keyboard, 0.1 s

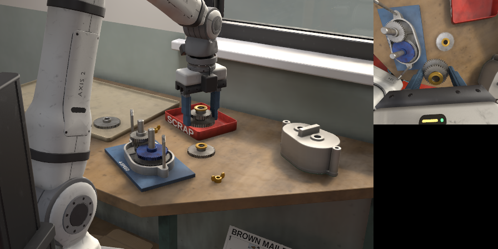R 34 442 1052, 0 100 0, 87 0 50, 64. Camera 573, 0 40 92, 100 0 0

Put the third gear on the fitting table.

> d15 f15 w2 x9
